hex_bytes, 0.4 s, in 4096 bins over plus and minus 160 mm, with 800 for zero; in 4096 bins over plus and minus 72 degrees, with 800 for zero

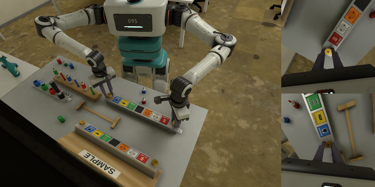R -247 708 595, -1 100 1, -83 0 -55, 26. L 104 707 392, 0 100 0, -21 0 98, 26. Base. Camera 771, -7 77 64, 100 9 0

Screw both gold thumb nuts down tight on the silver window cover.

7FC7FB803806806D92FFF7FE7FF8017FE7FFD8CFFF800800800
